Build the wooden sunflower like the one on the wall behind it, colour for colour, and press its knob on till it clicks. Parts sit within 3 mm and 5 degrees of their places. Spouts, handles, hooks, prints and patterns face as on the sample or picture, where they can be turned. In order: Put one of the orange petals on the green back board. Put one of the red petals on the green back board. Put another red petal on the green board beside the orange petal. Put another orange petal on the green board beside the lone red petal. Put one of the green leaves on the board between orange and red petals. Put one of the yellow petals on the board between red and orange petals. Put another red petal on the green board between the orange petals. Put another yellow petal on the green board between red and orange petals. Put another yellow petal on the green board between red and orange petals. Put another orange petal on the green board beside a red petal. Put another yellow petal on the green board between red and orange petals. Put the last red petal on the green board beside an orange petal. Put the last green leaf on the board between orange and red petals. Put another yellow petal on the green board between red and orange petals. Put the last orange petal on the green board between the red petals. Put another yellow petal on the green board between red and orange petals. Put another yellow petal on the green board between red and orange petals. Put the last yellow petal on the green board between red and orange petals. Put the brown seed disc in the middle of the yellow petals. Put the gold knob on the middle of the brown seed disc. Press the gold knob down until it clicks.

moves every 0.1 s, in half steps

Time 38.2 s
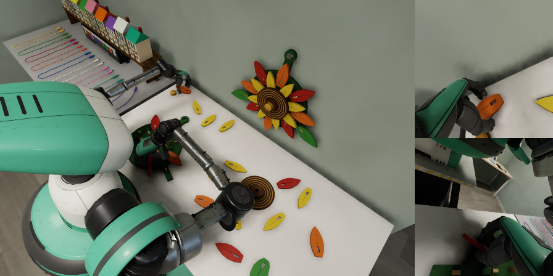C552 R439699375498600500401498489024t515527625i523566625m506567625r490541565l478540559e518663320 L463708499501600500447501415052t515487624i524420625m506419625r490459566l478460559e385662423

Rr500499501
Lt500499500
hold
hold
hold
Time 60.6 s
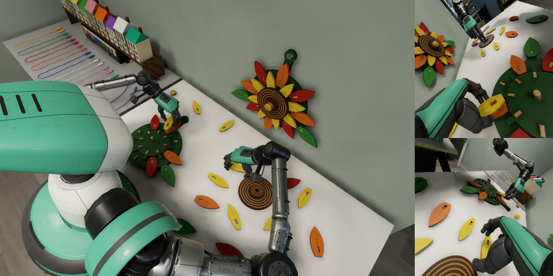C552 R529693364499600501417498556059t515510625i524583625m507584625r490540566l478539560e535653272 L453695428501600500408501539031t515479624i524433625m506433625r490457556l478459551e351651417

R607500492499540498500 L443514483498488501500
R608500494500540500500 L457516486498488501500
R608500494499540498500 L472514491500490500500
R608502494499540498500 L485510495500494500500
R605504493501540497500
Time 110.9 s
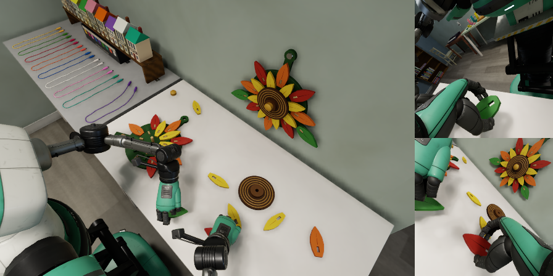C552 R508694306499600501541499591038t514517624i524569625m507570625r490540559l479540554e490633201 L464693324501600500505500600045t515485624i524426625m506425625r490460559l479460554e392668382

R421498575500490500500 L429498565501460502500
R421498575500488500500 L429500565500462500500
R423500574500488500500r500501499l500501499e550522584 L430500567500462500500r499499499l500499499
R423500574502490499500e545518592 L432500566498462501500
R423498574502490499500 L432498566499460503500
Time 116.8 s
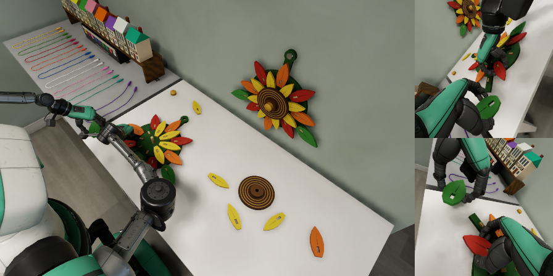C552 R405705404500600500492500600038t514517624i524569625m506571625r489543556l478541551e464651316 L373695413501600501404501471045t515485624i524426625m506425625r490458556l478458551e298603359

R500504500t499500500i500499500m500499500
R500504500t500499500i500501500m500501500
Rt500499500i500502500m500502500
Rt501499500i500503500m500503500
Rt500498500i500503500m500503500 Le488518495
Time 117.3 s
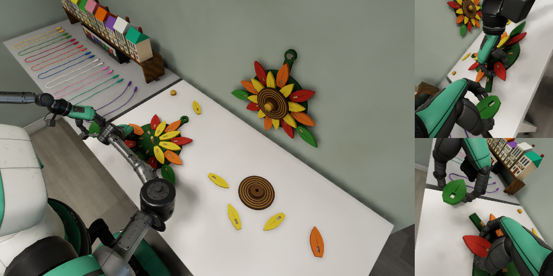C552 R405705404500600500492500600042t514515624i524571625m506573625r489543556l478541551e464652316 L373695413501600501404501471045t515485624i524426625m506425625r490458556l478458551e298603359

Rt501495500i500509500m500508500r500499502l500499502 L501500497e482532492
Rt501498500r500498506l501498505 Le482534492
R500494500t501500500r500500505l500499504 L502500499500498500500e487526494
R500480500m500502501r500500503 L503500501499494498500e494512497
R502466499500502500500r500500502l500500502 L507500500500486500500e502496499
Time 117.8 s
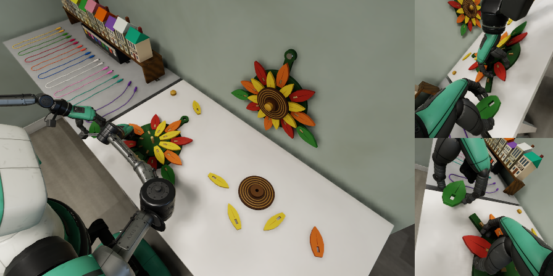C552 R405704404500600500492500600052t515513624i524580625m506581625r490542561l478540556e464651316 L374695413501600501405501469045t515485624i524426625m506425625r490458556l478458551e294609357

R503454498500504500500t500501500r500500502 L511498503501480502500
R514452489500510500500m500499500r500500502 L518498503501476502500
R535458477500518500500r500500502l501500502 L522498506500476500500
R559474463500524500500e553486476 L525500506502474499500
R578486451500526500500r500500502e568492462 L526498505502474499500
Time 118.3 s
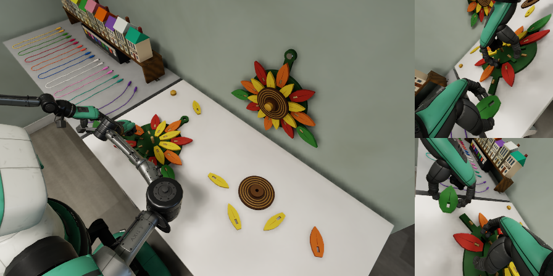C552 R412694399500600500504500600051t515513624i524580625m506580625r490541564l478540558e471647313 L378695415500600502413501450045t515485624i524426625m506425625r490458556l478458551e300601361

R591496442500528500500r500499501l500500501e573498450 L528500500500476500500
R595500437500528500500e573502443 L526500501498476501500
R595500437498528501500r500499501e570502438 L525500504500474500500
R595502437497526499500e565502436 L525500506500474500500
R595500437497526499500e560500432 L525500506500474500500e493536520
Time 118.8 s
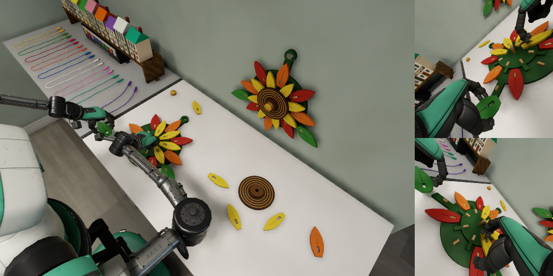C552 R434693385499600501527499596051t515513624i524580625m506580625r490540566l478540559e490647298 L384695415499600502425501434045t515485624i524426625m506425625r490458556l478458551e302602366

R597502436499528498500e555498428 L525500506500474500500e503530524
R597502436500528500500e548498425 L524502505501474502500
R595502437498528501500e545498422 L525500506501476502500
R595502437498528501500e539496421 L525500506500476500500
R596500438499526498500 L526500505500474500500
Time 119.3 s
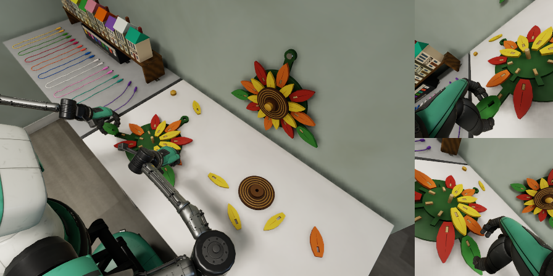C552 R461693367499600501552499586051t515513624i524580625m506580625r490540566l478540559e502647278 L391696417499600501444501417045t515485624i524426625m506425625r490458556l478458551e303612373

R596500438499526498500 L525504504501474502500t501488498m500507498r500499500
R595500437498528501500 L523510503501476502500
R595500437498528501500e518490417 L518514503501478502500
R596500438499526498500e513486420 L513514502501480502500
R594500439499526498500e509486420 L508510502500484500500
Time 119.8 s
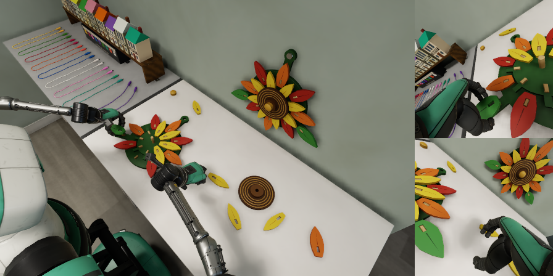C552 R486693351500600501571499571051t515513624i524580625m506580625r490540566l478540559e508645256 L396698418498600502463501407045t515485624i524426625m506425625r490457556l478458551e306625380

R595500437500528500500e503488422 L504506500500490500500
R595500437500528500500e498486427
R593502438500528500500
R590506440500526500500 L500500500
R583516444499526498500
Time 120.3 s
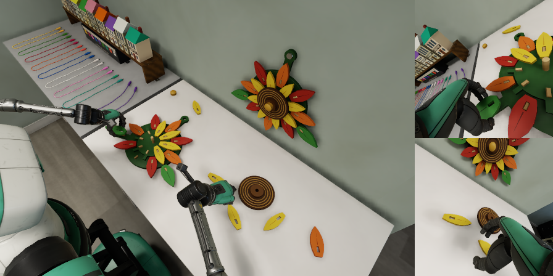C552 R510694335500600502586499551051t515513624i524580625m506580625r490540566l478540559e507642237 L397699419498600501468501405045t515485624i524426625m506425625r490457556l478458551e307628381

R570520454499526498500
R552520467500524500500
R533516481500518500500
R515508491
hold
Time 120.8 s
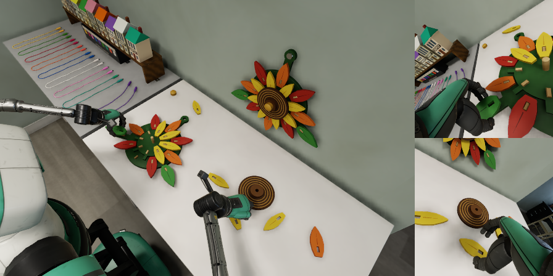C552 R522698327500600502593499536051t515513624i524580625m506580625r490540566l478540559e506643231 L397699419498600501468501405045t515485624i524426625m506425625r490457556l478458551e307628382

hold
R500500500
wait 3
R500504500t500501500m500499500 L498504501
R499510498t500505500i499497500m500497499r500500499 L498508501501502502500
R499520498t500502500i500498500m500498500r501500500 L500514500
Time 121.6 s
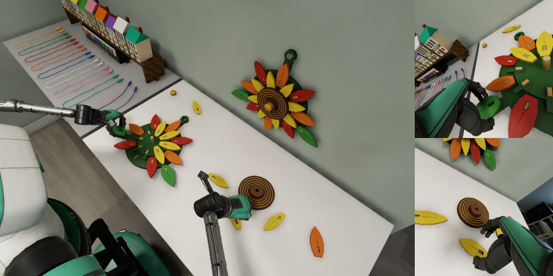C552 R522699327500600502593499536049t515515624i524579625m506579625r490540566l478540559e506643231 L396700419497600502467501406045t515485624i524426625m506425625r490457556l478458551e307628382

R502528499t500503500m500498500 L500518500
R502532499t500507500i500497500m500496500r500500498l501500499 L500516500
R500534500t500502500i500499500m500499500r499500500l501500500 L500512500
R497530499t500498500 L500510500
R499522498r500500501 L498510501
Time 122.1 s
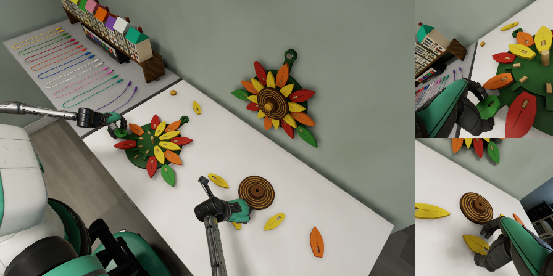C552 R522707327500600502593499536042t515519624i524577625m506576625r490540566l479540559e506646232 L397703419497600502467501406045t515485624i524426625m506425625r490457556l478458551e308630382

R500512500e501498506
R500506500
Rm500501500 L500502500
R499506498498502501500
Rm501501500 L500500500
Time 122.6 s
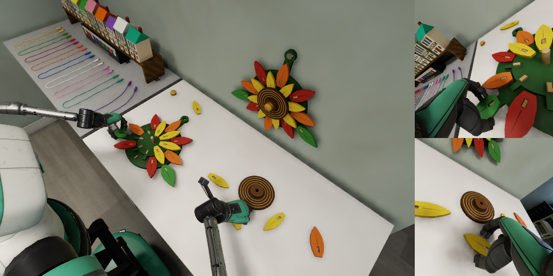C552 R522708326500600502594499535045t515517624i524577625m506577625r490540566l479540559e506645232 L396704419497600502467501406045t516485624i524426625m506425625r490457556l478458551e308631382

R500506500
hold
Rt501500501m500501501
Rt501502500i500498500m500498500 Lt499491500i499504500m500505499
R499508498t501508500i500492500m500493500 L500502500t500497500i500501500m500502500
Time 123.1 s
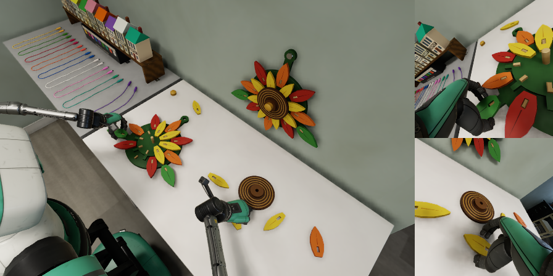C552 R523708327500600501594500535044t515517624i524575625m507576625r490540566l479540559e506645233 L396704419497600502467501406045t516486624i524426625m506425625r490457556l478458551e308631382

Rt500512500i500488500m500488500 L500506500t500501500i500499500m500499500
Ri500489500m500489500 Li500499500m500499500
R502510499499500498500t501512500i500495500m500495500 Lt500502500i500498500m500498500
Rt501504499i499500500m500500499 L503494501t500502500i500498500m500498500
R502508499t502509498i499498499m499498499r500500499l500500499 L503488501t500505500i500493500m500494500r500501501l500501501
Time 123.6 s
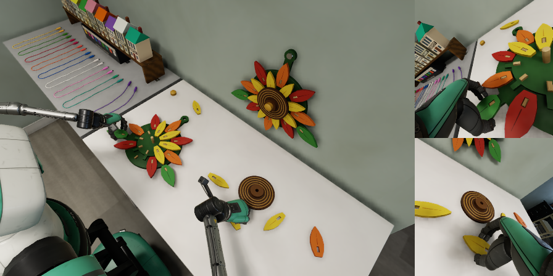C552 R522708327500600501594500535033t514519625i524567626m507568625r490540566l479540559e506645233 L396704419497600502467501406051t516488624i525423625m507422625r490457556l478458551e308631382

R502500499t502513497i499496498m499496498r500500497l500500497 L503484501t499503500m500494500r500500503
R502484499t502515497i499495498m500495498 L503482501i499495500r500501504l501502505
R503460501i499494498m500494498r500500497 L504472502502502499500t499500500r500503504l501501504
R500442500t501513498r500500497l501501498 L508464505501506497500r500502505l501501506
R499444498l501501498 L523466515500514496500r500500504
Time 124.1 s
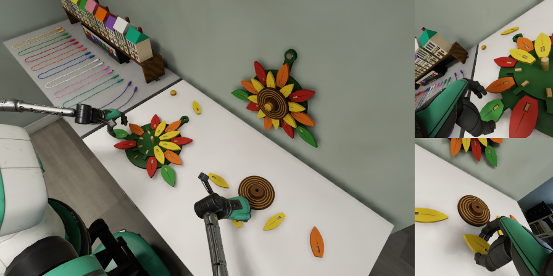C552 R522702326500600501594499535031t515521624i523567625m506567625r490540562l479540556e506643232 L397699419498600502465502406059t515491624i524417625m507417625r490460562l479460556e307628382

R500452500i500493499r500500497l501501498 L541476527498522497500r500500504l500501503
R501472502l500500498 L559484537499528498500l500500502
R501486502t500513497r500501497l500500498 L566492540499528498500
L556496532499524498500r500500501
Rl500501498 L539496523501520497500
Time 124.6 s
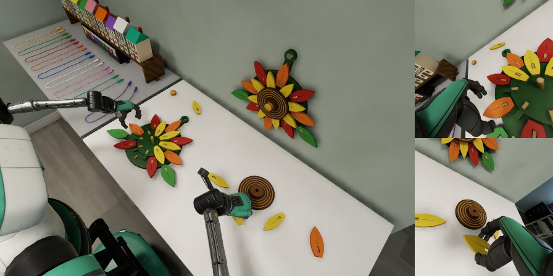C552 R522695327500600501594499535031t514521624i524566625m506567625r490541558l479541553e506642231 L411695428500600501446500416059t515491624i524417625m507417625r490460566l478461560e314641386

L520496514501514497500
Rr499501499 L508498505
hold
hold
Rt502513498r500501499
hold
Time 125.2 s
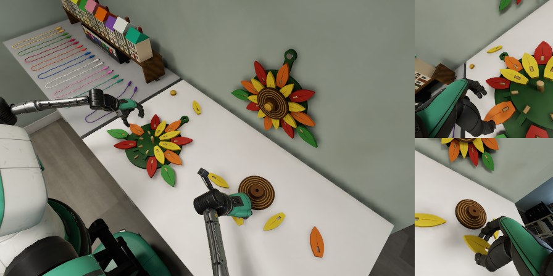C552 R522695326500600501594499535031t514521624i524566625m506567625r490542557l478542551e506642231 L414695429501600501441501420059t515491624i524417625m507417625r490460566l478461560e315643387

hold
B502501500
B509506500
B518512500
B527517500
